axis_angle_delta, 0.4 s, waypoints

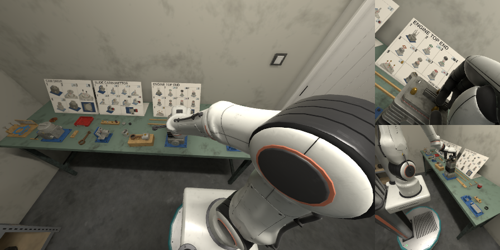R 548 250 1036, 30 2 -95, 95 7 30, 2, tips 25 49 155, 25 84 157, 9 62 105, -14 57 94, -30 56 85. Base. Head 3 49. Camera 18 161 1634, 65 3 -76, 5 -100 0

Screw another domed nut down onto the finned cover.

position: 0.1 0.0 -0.2; rotation: -0.16 0.05 -0.99 0.5; gripper: 0.0; thumb: 0.0 0.0 0.0; index: 0.1 -0.8 0.0; middle: 0.0 0.0 0.0; ring: 0.0 0.0 0.0; little: 0.0 0.0 0.0
base: 0.0 0.0 0.0
